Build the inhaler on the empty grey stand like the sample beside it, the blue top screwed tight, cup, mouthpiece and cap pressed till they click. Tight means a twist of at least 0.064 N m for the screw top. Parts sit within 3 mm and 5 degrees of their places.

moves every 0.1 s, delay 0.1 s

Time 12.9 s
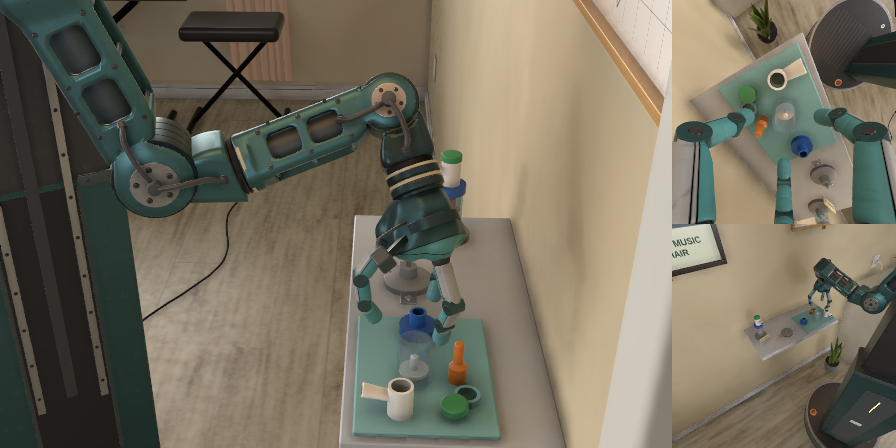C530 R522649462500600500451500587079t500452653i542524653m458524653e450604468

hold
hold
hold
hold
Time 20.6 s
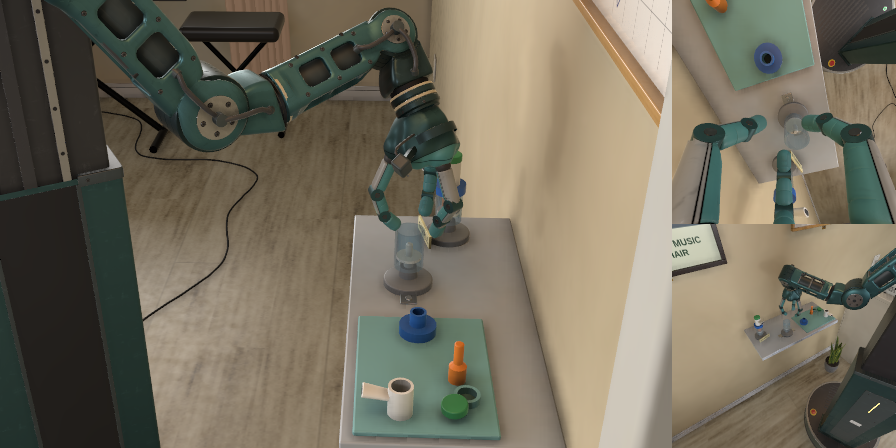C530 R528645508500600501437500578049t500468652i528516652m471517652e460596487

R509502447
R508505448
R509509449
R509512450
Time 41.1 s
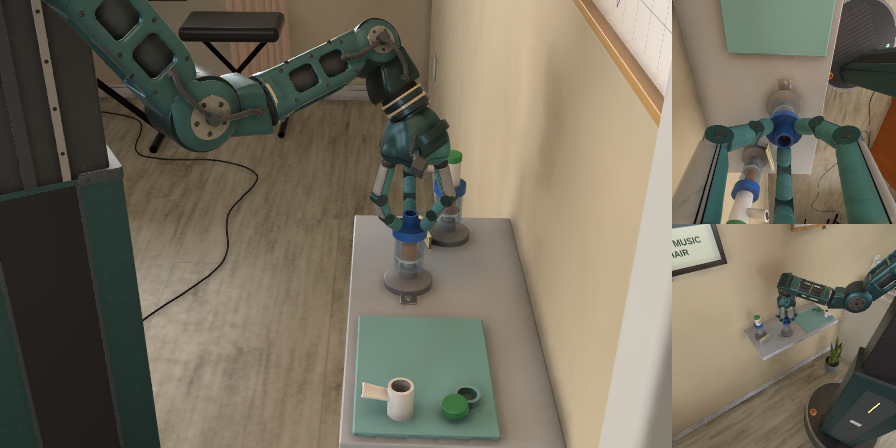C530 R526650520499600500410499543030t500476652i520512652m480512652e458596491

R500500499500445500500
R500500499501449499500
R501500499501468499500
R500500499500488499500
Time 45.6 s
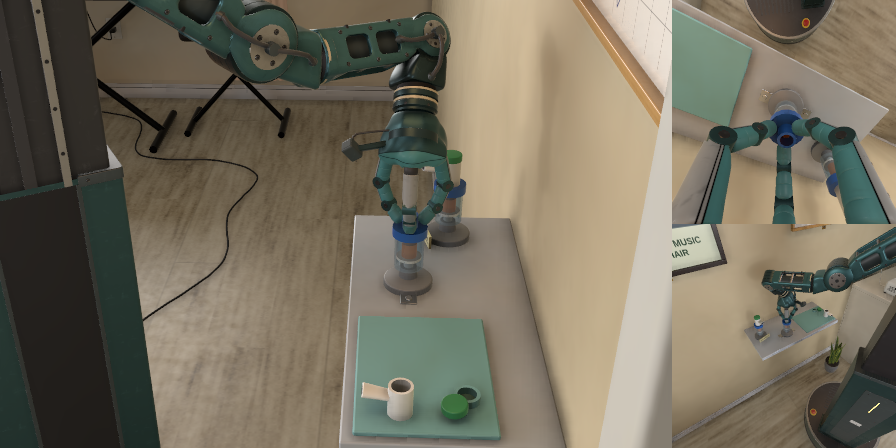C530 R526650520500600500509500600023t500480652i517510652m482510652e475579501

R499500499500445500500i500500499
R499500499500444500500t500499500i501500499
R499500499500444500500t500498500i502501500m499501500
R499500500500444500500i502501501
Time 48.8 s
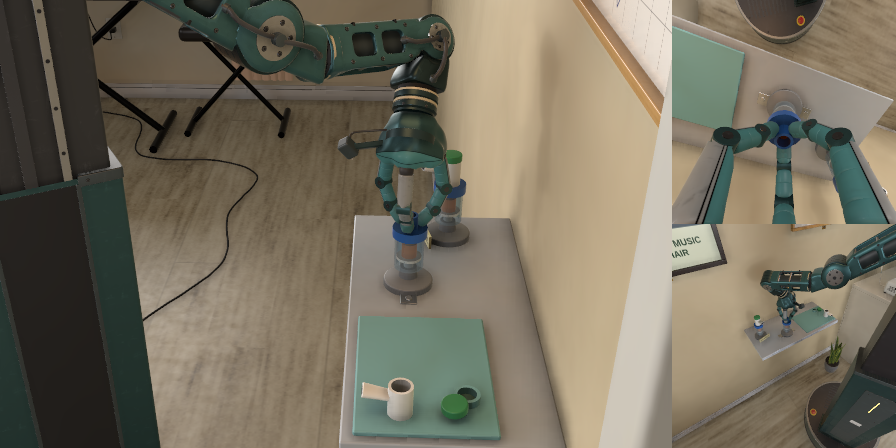C530 R525651521500600499526501597016t500484651i513508651m485509652e476577502

hold
R499499498500500500500
hold
hold
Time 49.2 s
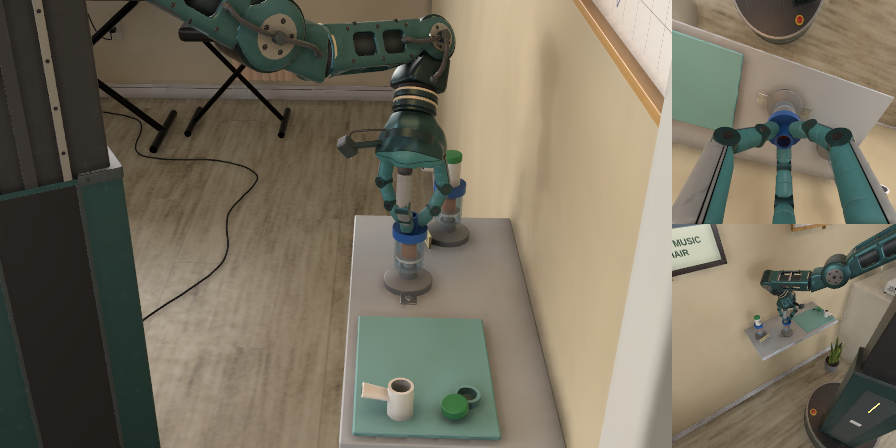C530 R525651521500600499527501596016t500484651i513508651m485509652e477576502

hold
R500499498501498500500t500510495i488493494m514492492
R501499497501497500500t500504498i495497498m506496497
R501499497501497500500t500499500i501500500m499500500
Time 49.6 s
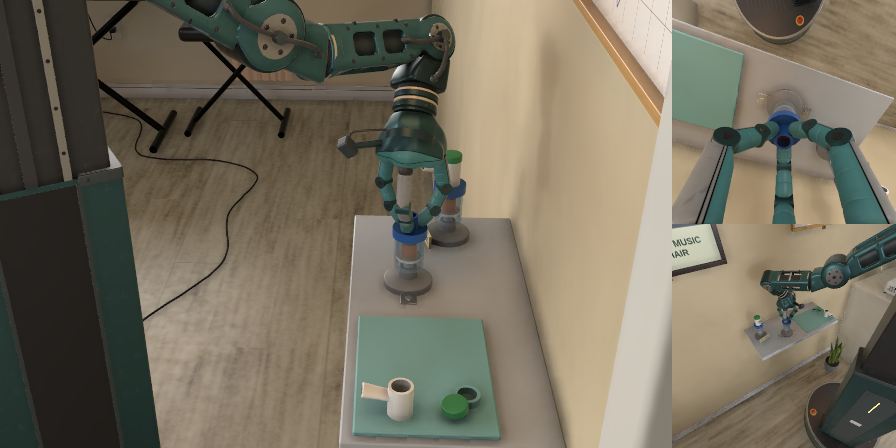C530 R525651521500600499526501597016t500484651i513508651m485509652e477576502

R501499498501497500500
R501500498501493500500t500498500i501500499m499501500
R501501499501485500500t500497500i500500499m498501500
R500501500501468500500t500496500i501500499m497502500
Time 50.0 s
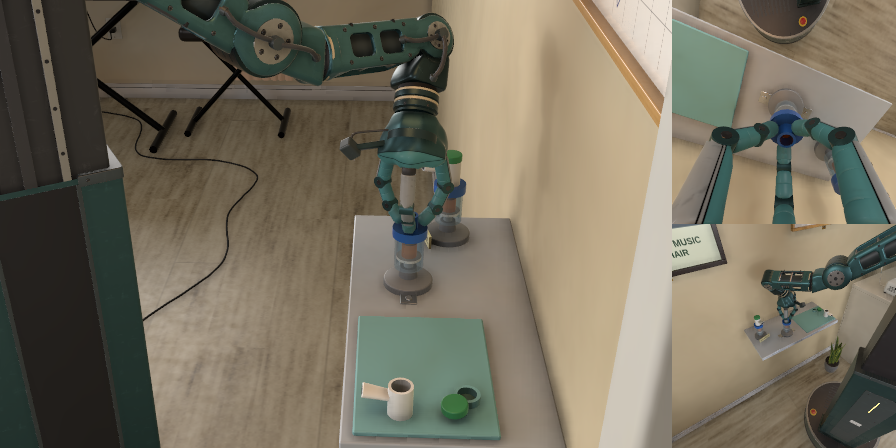C530 R526650520500600500518500598021t500483651i517510652m483510652e476578501

R499501501500452500500i500500499m498501500
R499500500500445500500i500500499
R499500500500444500500t500499500
R499500499500445500500t500498501i502501501m499500500
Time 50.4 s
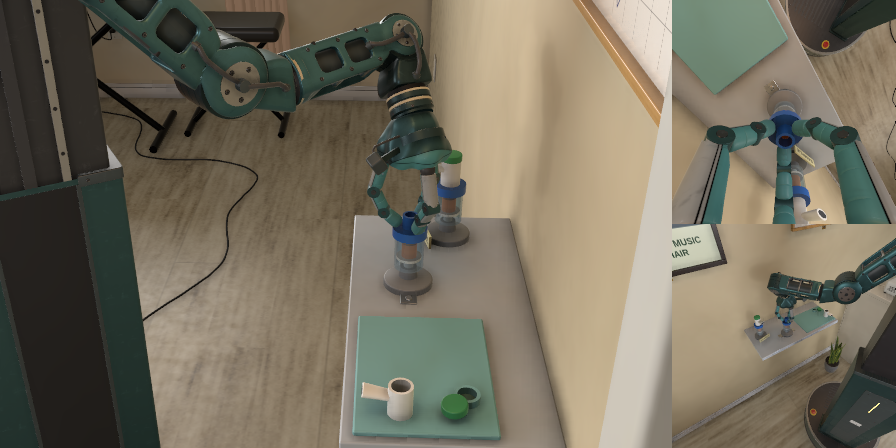C530 R526650520500600500451500587025t500479651i517510651m481511652e466589497

R500500499500445500500t500498501
R500500500500450500500t500498501i502501502
R500500500500458499500i502501501m499501500
R500500499500475499500t500499500
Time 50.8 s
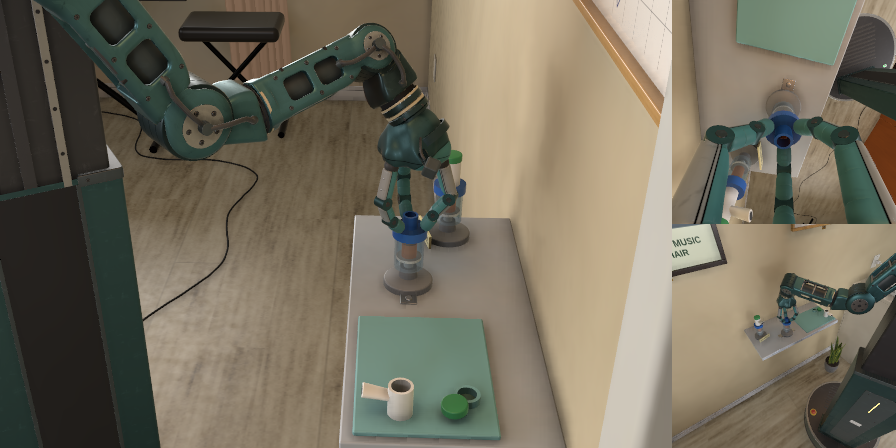C530 R525650520500600500404500529029t500477652i519511652m480511652e456598489

hold
hold
hold
hold
Rt500502500i498499500m502499500
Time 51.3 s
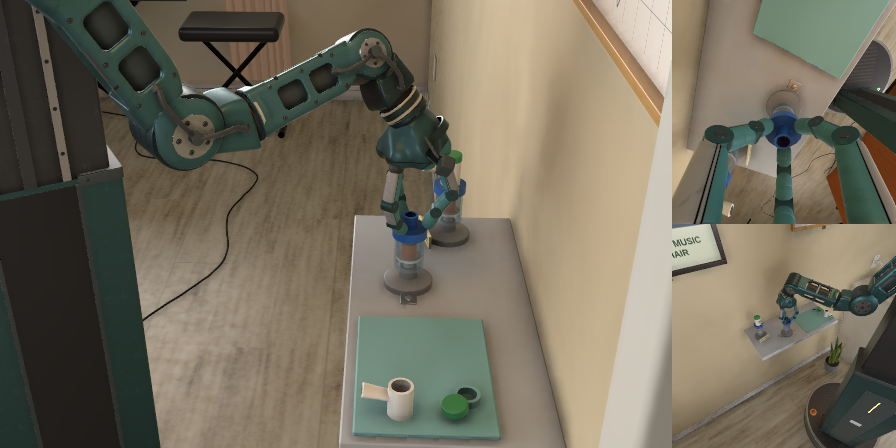C530 R526650520500600500401500515030t500476652i520512652m479512652e454600486

R499500500500501500500t500505500i496498500m504498500
R500500500500502500500i496498500
R500500500500502500500t500505500i496497500m504498500
R500500500500503500500t500505500i496497500m499500500
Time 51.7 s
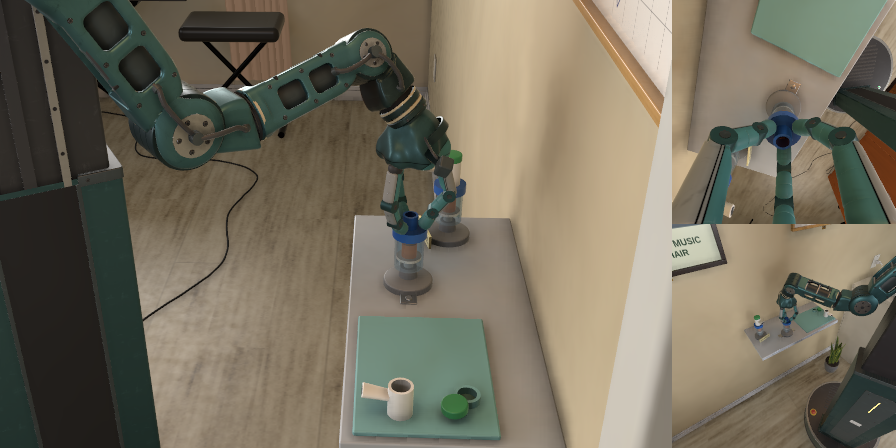C530 R525651520500600500401500517022t500481652i517510653m482510652e454600486

R500500500500505500500t500502499i497498498m503498498
R500500500500511500500t500507496i490494494m511494494
R500500500500518500500t500508496i490494494m513493494
R500499500500529500500t500510495i489494494m514492493
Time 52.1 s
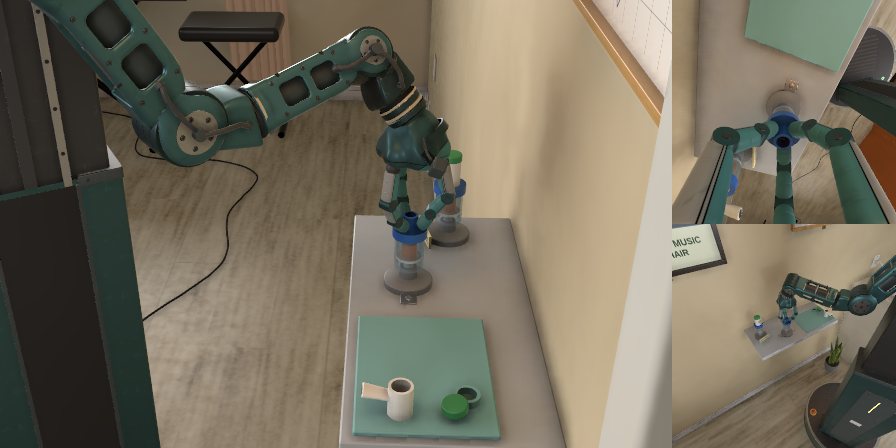C530 R525651520500600500404500528017t500483652i513507651m483510651e454599487

R500499500500538500500t500511494i487493492m516491491
R500499500500543500500t500512493i486492491m518490490
R501499500500542500500t500513493i485491490m519489489
R501498500500536500500t500512494i486492492m518490490
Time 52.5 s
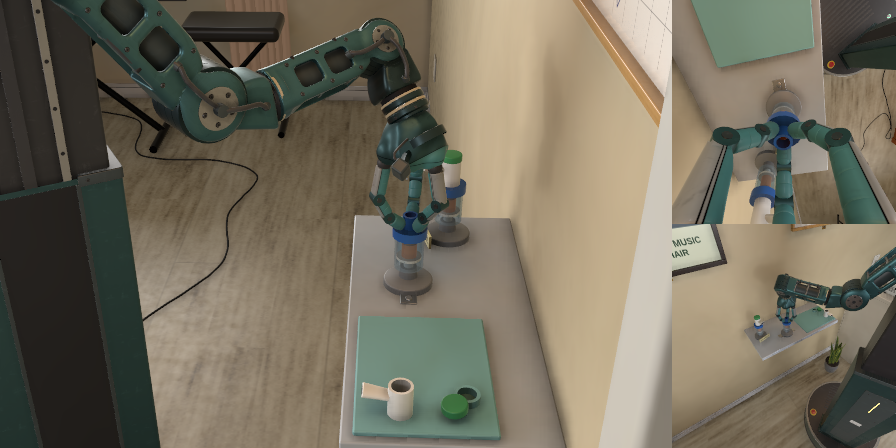C530 R525651520500600500434500575016t500484651i512507650m484509651e460594493

R501498499500528500500t500513493i484491490m520488488
R502498499500516500500t500515492i482490488m523487486
Rt500517491i479488486m525486484
hold
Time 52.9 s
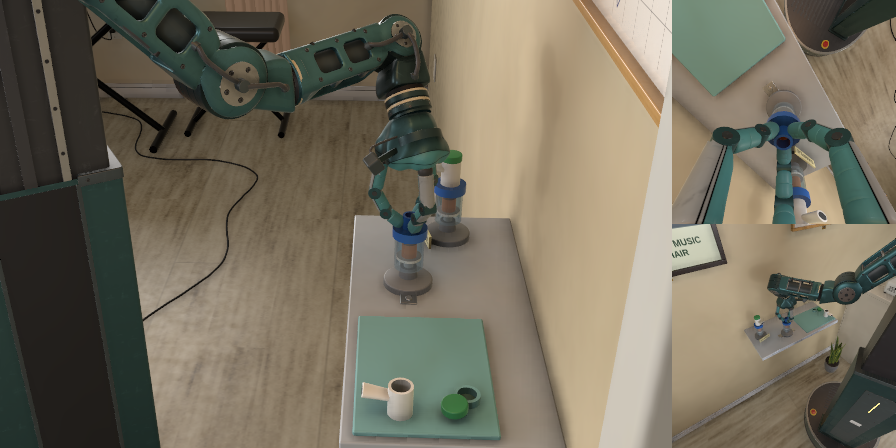C530 R525651520500600500462500593015t500485651i512507650m484509651e465589497

Ri479489486
R502498499500502500500
R502498499500509500500
R502498499500516500500
R502498499501517499500
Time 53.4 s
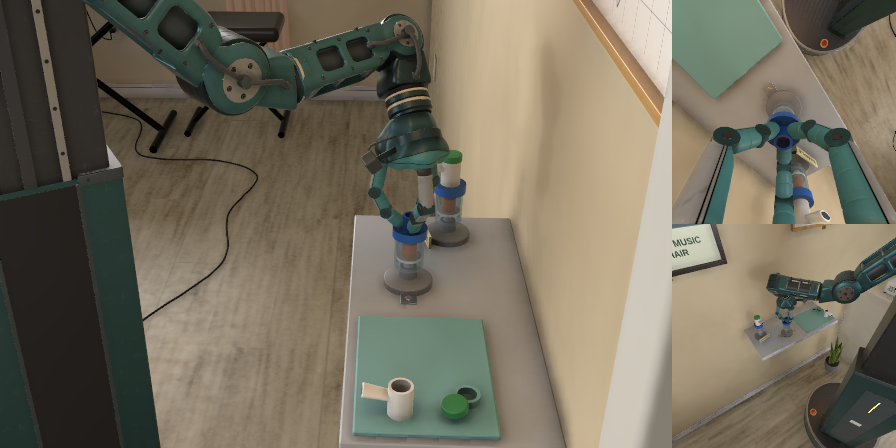C530 R525651520500600499468500595015t500485651i512507650m484509651e467587498

R502498499501515499500
R502498499500509500500
hold
Ri478489486m526485483
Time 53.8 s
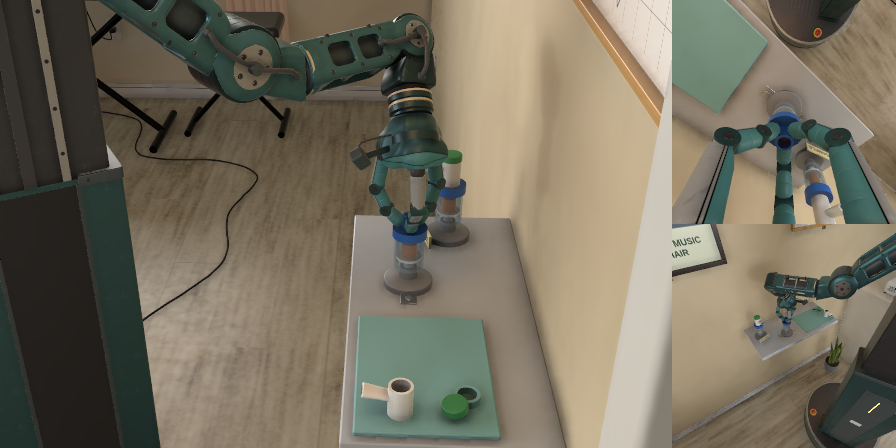C530 R525651520500600499487501599015t500486650i513507651m483510651e470584499

Rt500514492i478489486
Rt500511494i483492490m520489488
R502499500501501499500t500504498i494497497m507496497
Rt500499500i501500500m499500500
Rt500499500
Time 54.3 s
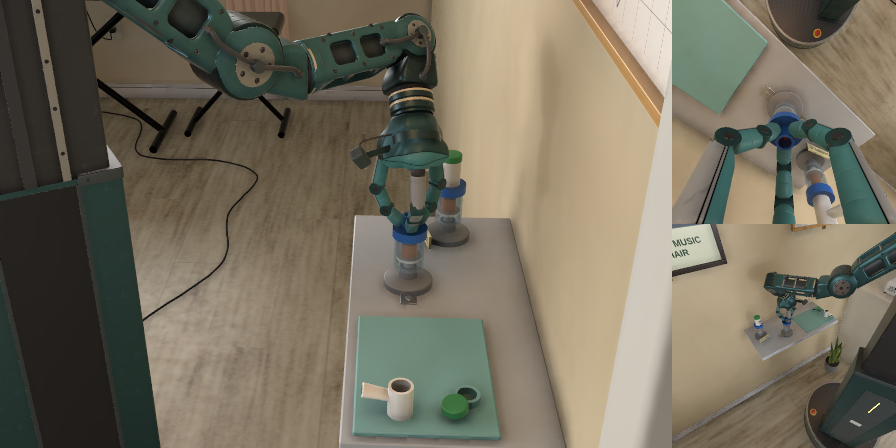C530 R525651520500600499488501599016t500486651i514508651m483510652e470584499

R501498500t500498500i501500500m499501500
R501497501t500498500i501500500m498501500
R501495501t500493501i504503500m495503500
R500486500500498501500t500486501i511507500m490506500
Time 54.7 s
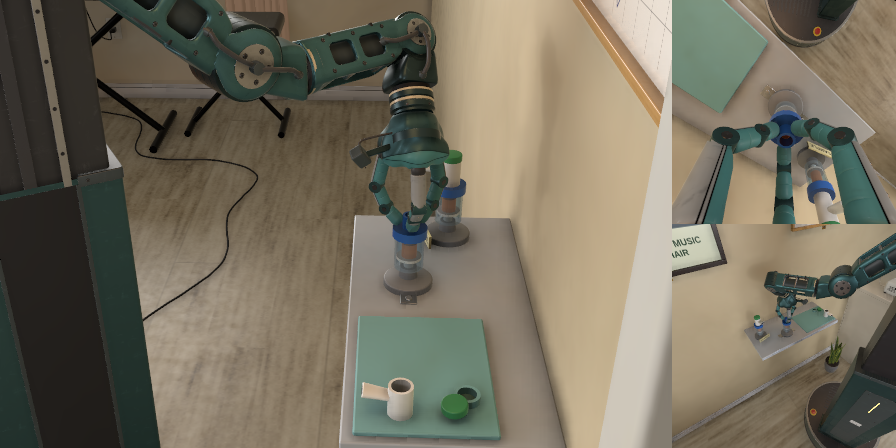C530 R525650520500600500489500599021t500484651i516509652m481511652e470584499

R499478498500497501500t500482501i517510499m487507500
R499476495500493500500i512507500m491505500
R498479489500489500500
R496482475500487500500t500497501i501501501
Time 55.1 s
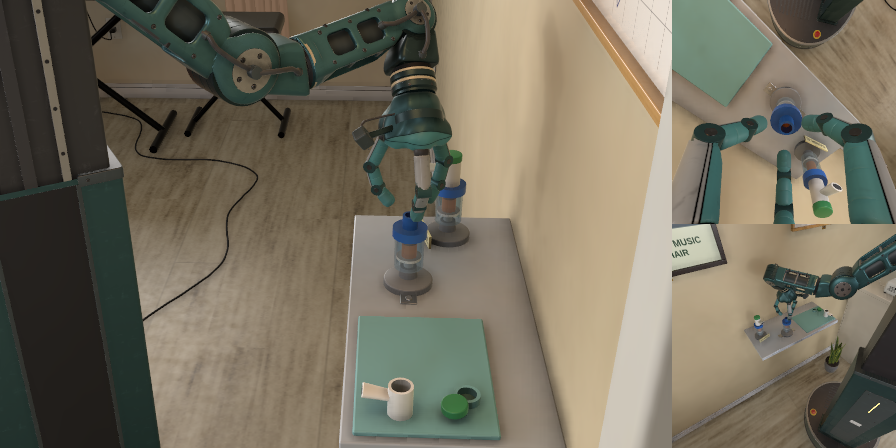C530 R526642519500600500483500599052t500467652i530517652m470517652e469586498

R495485462500486500500
R494492453500483500500
R494498449500481500500
R494503449500481500500
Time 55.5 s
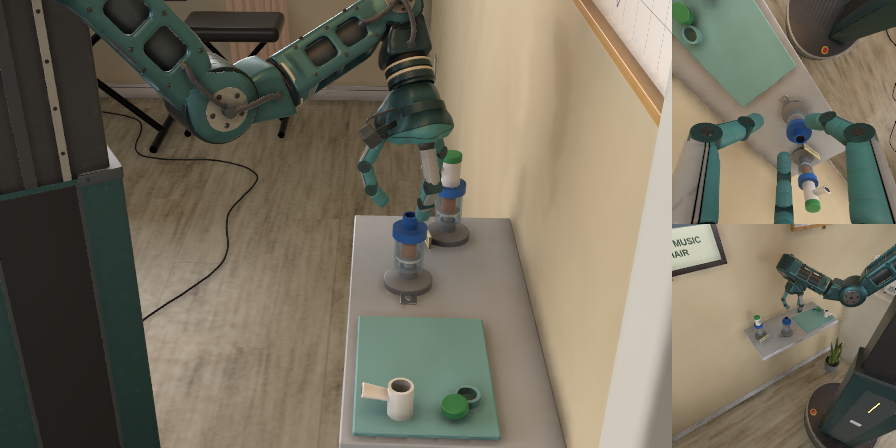C530 R524636505500600500462500593056t500464653i532518652m469518652e462595488

R494507451499481500500
R493511451499480500500
R494513451499480500500
R494515451500480500500
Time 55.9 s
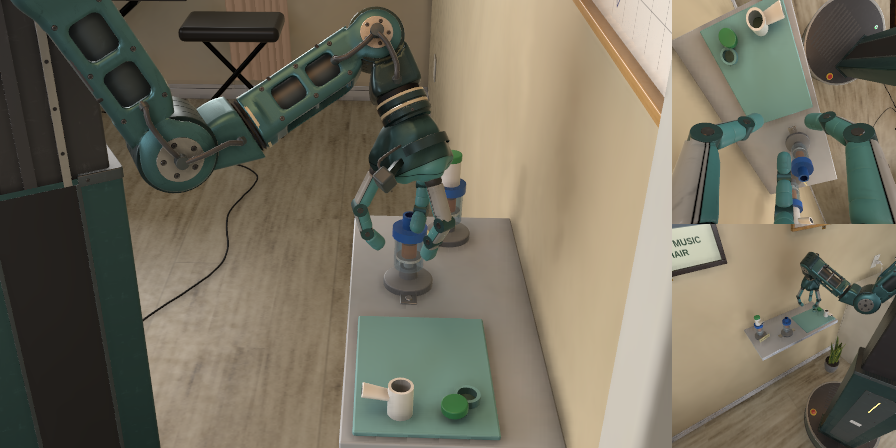C530 R521639480500600500434500575056t500464653i532518652m469518652e449604472

R494517453500480500500
R494520454500481500500
R494523455499481499500
R495526461499481499500
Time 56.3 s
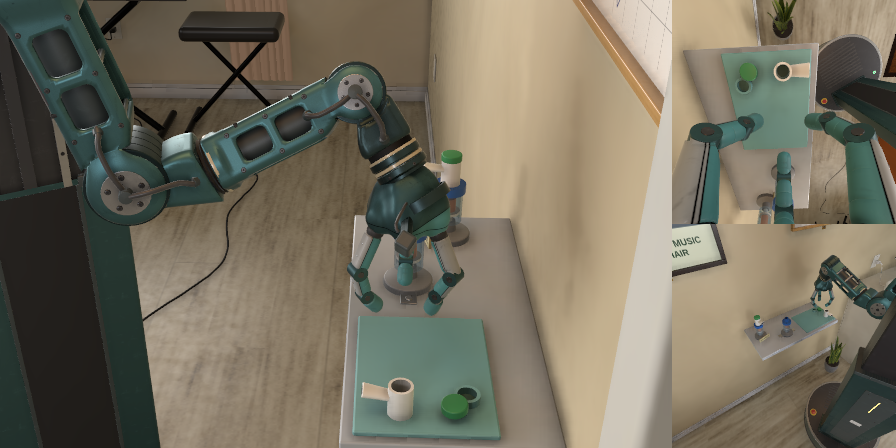C530 R519646463499600501417499556056t500464653i532518652m469518652e442607466

R496528469500483500500
R497525480500488500500
R499519491499493499500
R500510497
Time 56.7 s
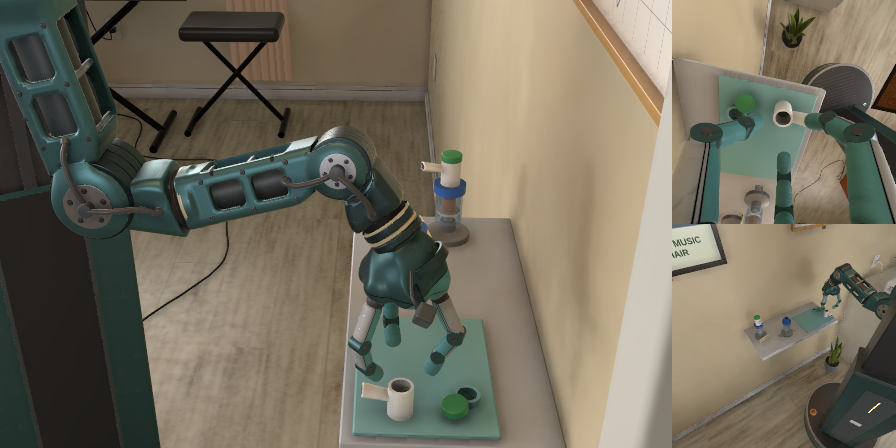C530 R517657449500600501406499535056t500464653i532518652m469518652e436608462

R500503500500499500500
hold
hold
hold
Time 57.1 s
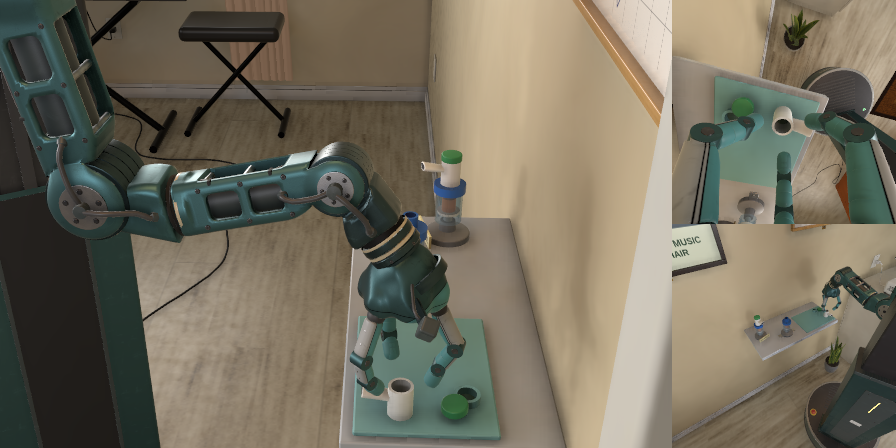C530 R517660448500600500405500532056t500464653i532518652m469518652e435608462

hold
hold
R500499501
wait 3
R501510499t500507500i495497500m504498501
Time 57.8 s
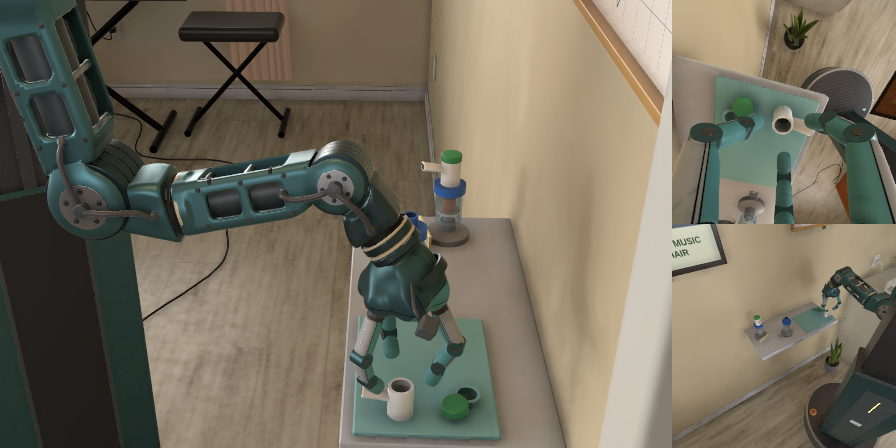C530 R517659449500600500405500532056t500464653i532518652m469518652e435608462

R502519499t500512500i490494500m509495501
R501518499t500513500i490494500m510494500
R500512499t500513500i489494500m511494500
R500506500t500506500i494496500m510494500
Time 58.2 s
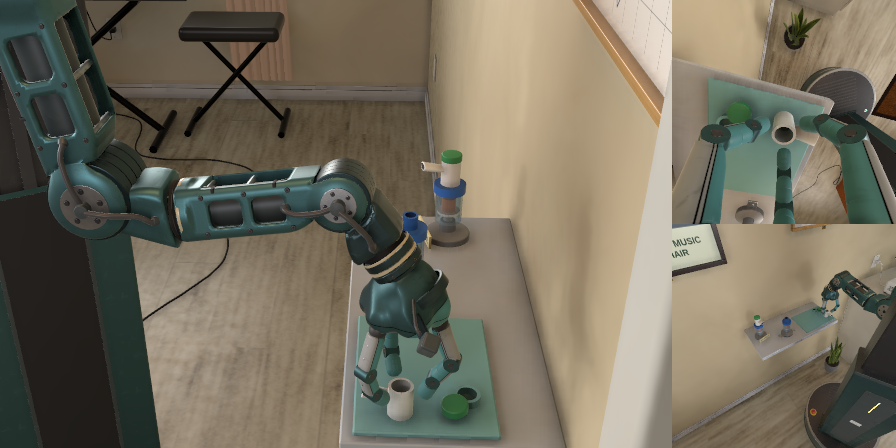C530 R518666448500600500405500532035t500476653i523513653m477513653e435608462

Rt500505500i495497500m505497500
Rt500507497i493496497m507496497
Rt500518491i479488488m520488488
Rt500526485i469482478m531482478
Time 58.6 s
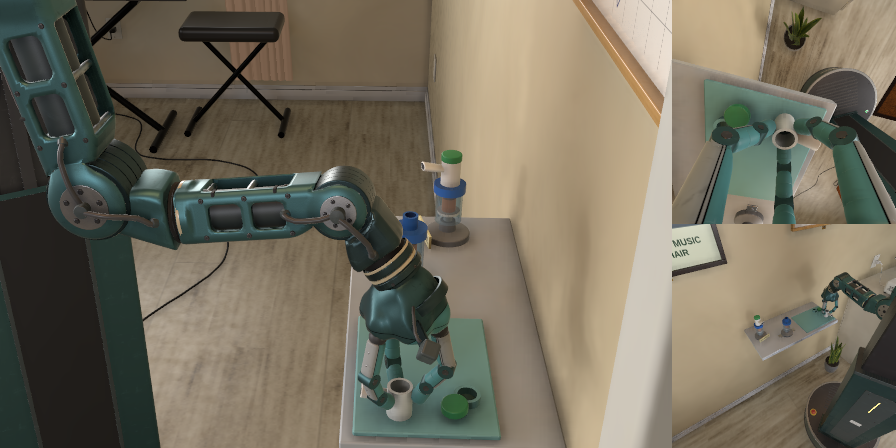C530 R518667448500600500405500532025t500481653i519511653m481511654e435608462

Rt500521488i474485483m526485482
Rt500516492i480488488m520488488
Rt500517491i479488487m521488487
R500498500t500519491i477487486m523487486
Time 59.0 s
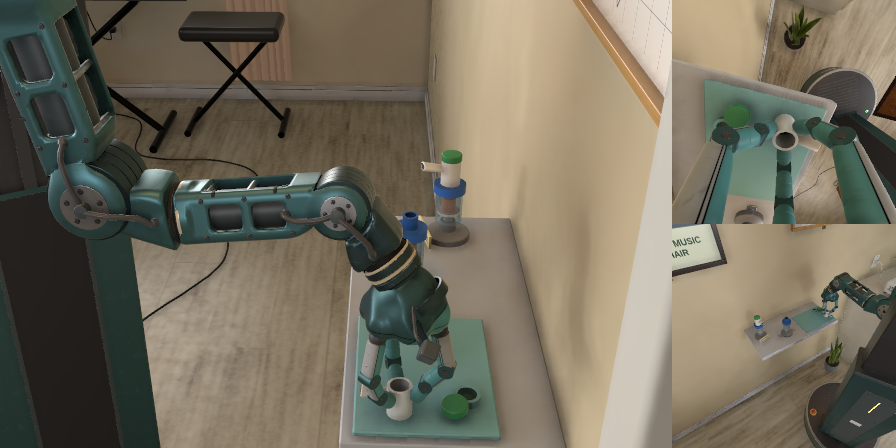C530 R518667448500600500405500532023t500482652i518510652m482510652e435608462

R500489500t500519490m524486485
R500479502i476486485
R501471512500500499500i477486485
R502468524501500499500
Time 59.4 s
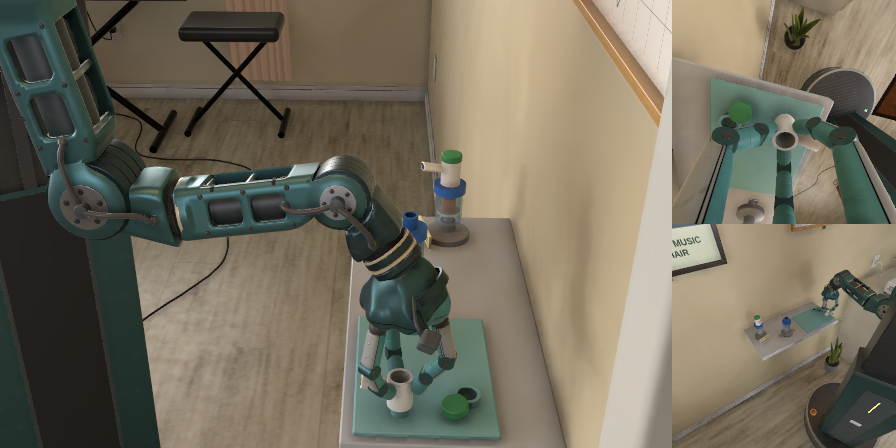C530 R518661449500600500405500532023t500482652i518510652m482510652e435608462

R503470535502500499500
R505473544502500498500t500521488i474485483m527485482
R505478548t500524486i471483480m530483479
R505481550501500499500t500523487i472484481m528484480
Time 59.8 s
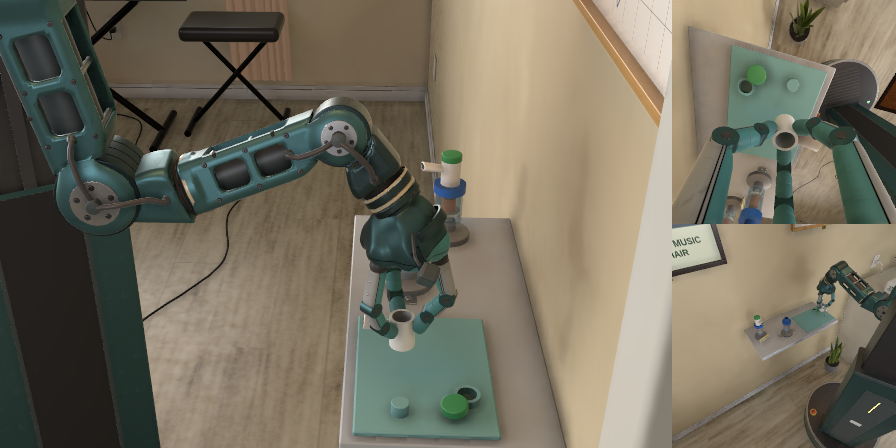C530 R519648465503600502405502532022t500482652i518510652m482510652e438608465

R506483551502499498500t500520489i475485484m526485483
R506484551502499498500t500519490i476486485m524486485
R505486551502500498500m525486484
R505488551502500498500
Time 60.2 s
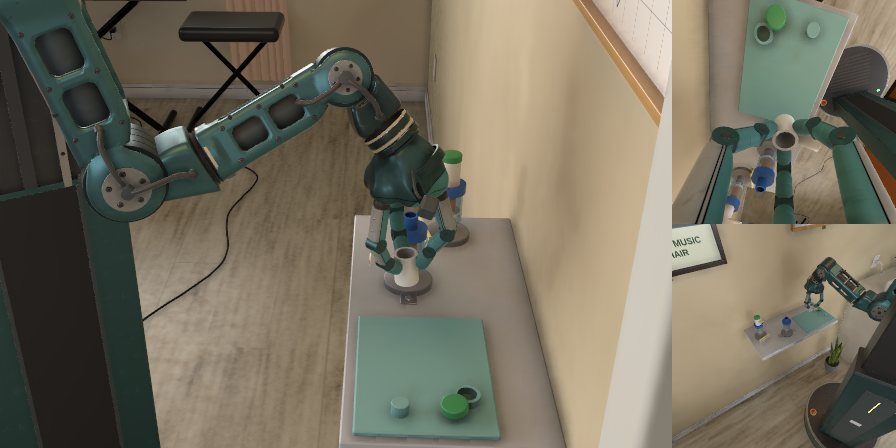C530 R521642485505600504405504531022t500482652i518510652m482510652e442607470

R505490552
R506491551502500499500
R505495547502500498500
R504499540
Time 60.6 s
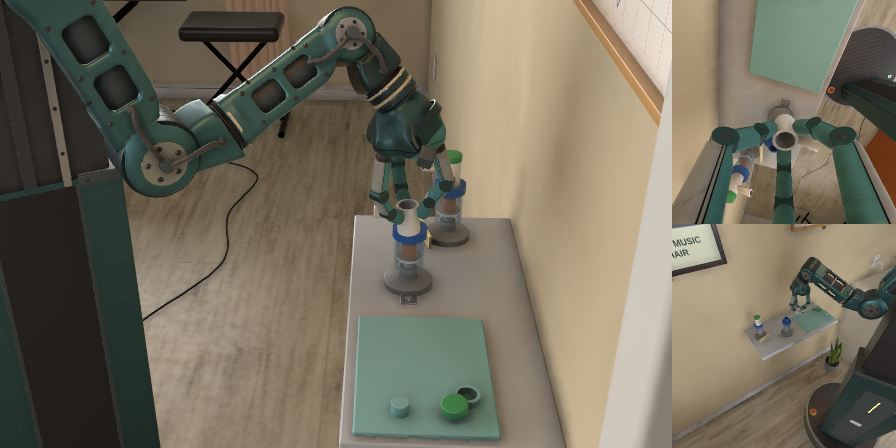C530 R524637507508600506405506532022t500482652i518510652m482510652e448604479

R502504527501499499500
R501507514
hold
R500501500501500500500
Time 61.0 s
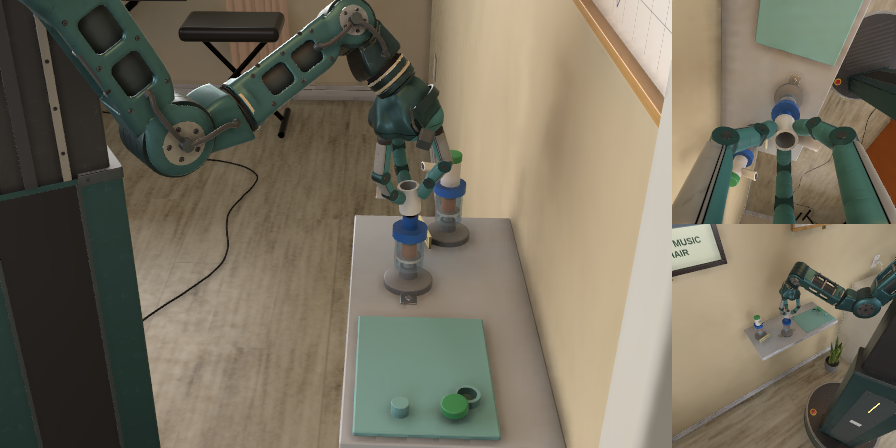C530 R525639519509599507405507531022t500482652i518510652m482510652e451601485

hold
hold
R500503500
R500506500
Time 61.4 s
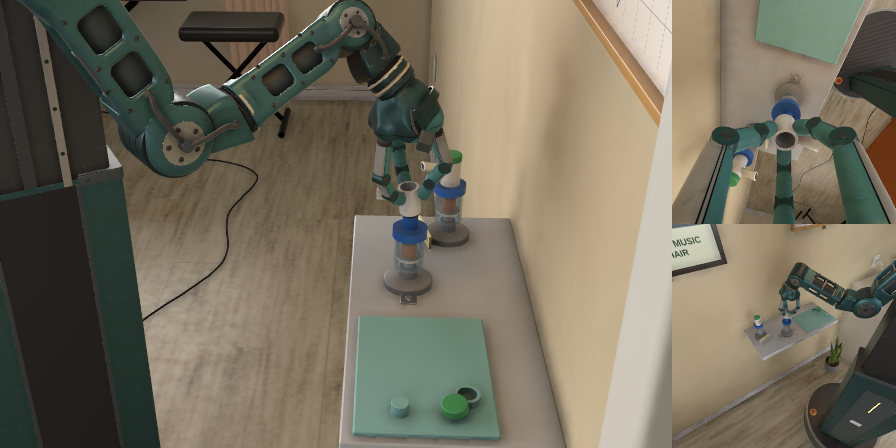C530 R525639520509599508405507531022t500482652i518510652m482510652e451601485

R500505500
R501503501
R502502501499500501500
R503502501498500502500
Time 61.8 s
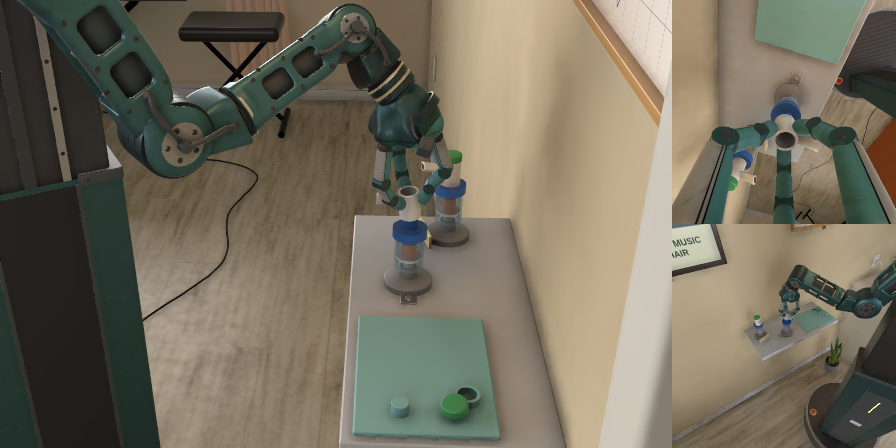C530 R525641520509599507405506531022t500482652i518510652m482510652e451601485

R503503501497500505500
R502504502496500507500
R502506501497500506500
R501509500498500504500
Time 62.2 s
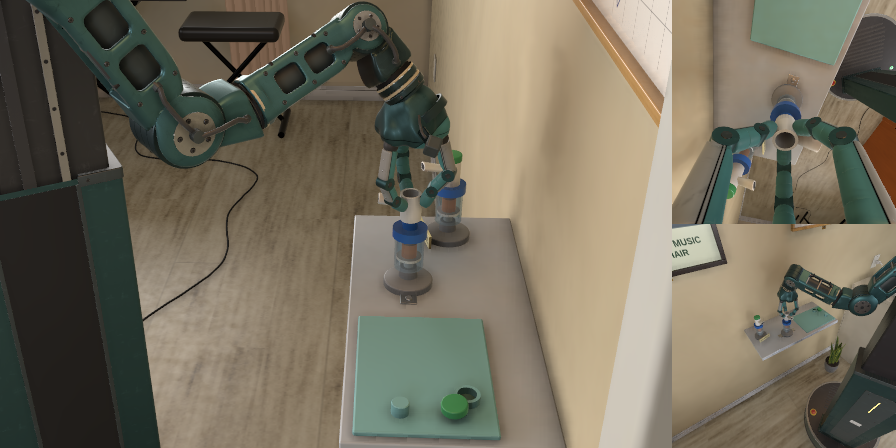C530 R526642520502600503405501531022t500482652i518510652m482510652e456598488

R500513500t500523488i472483481m528484481
R500514500t500525485i469482477m531482477
R499517499500500501500t500528483i466480474m534480474
R499520499i466480474
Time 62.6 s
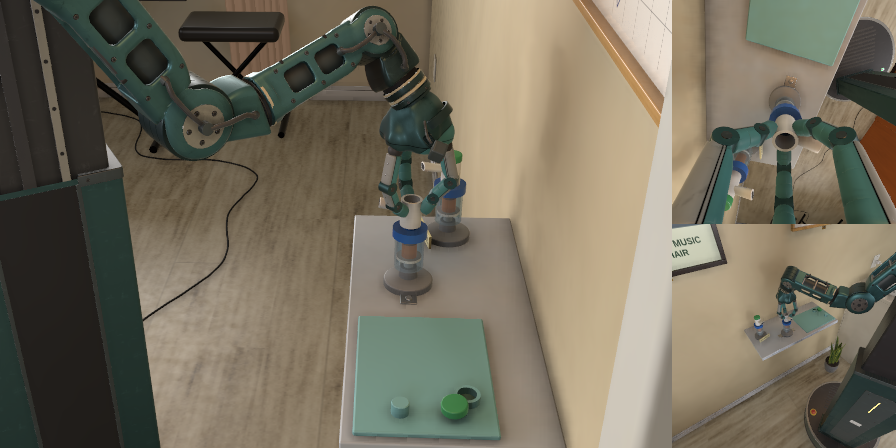C530 R526645520500600502405499531022t500483652i517510651m482510652e456598488

R500516499t500529482i465480473m535480473
Rt500529482
R499509499
R499503499
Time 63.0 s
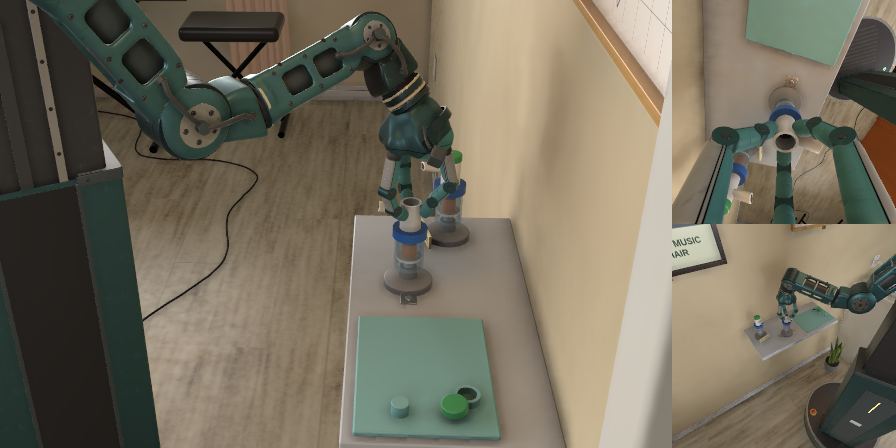C530 R526646520500600502405499531022t500483651i517510651m482510651e456598488

R500502499
hold
hold
R500500500
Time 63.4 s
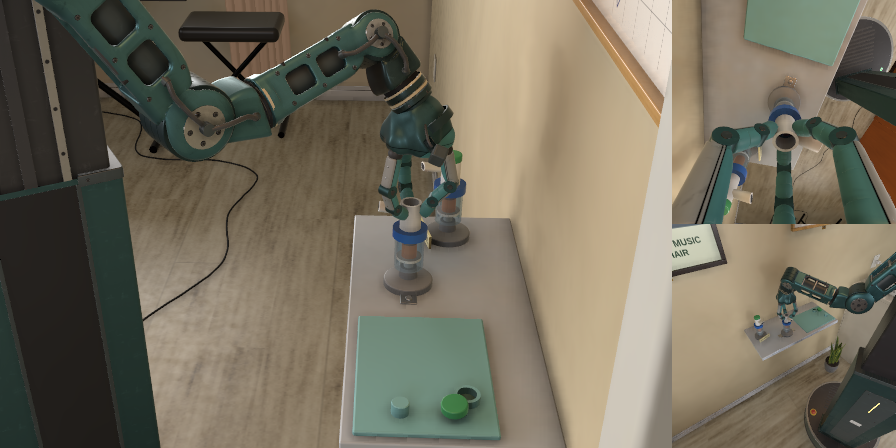C530 R526646520499600502405498531022t500483651i517510651m482510652e456598488

R500500500
hold
hold
hold
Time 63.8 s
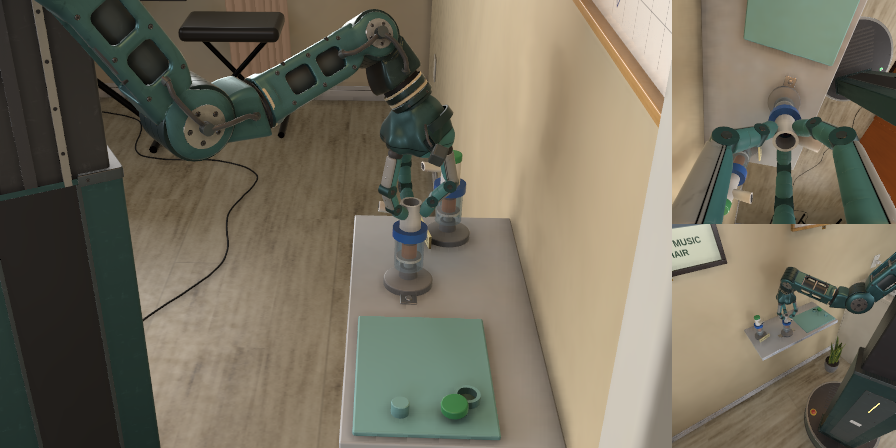C530 R526646520498600501405498531022t500483651i517510651m482510652e456598488

hold
R500500500
hold
Rt500521488i473485482m527484482
R500502500t500507497i491495496m509495496
R499503499t500499500i500500501m499500500
R499503499500501500500t500499500i501500500
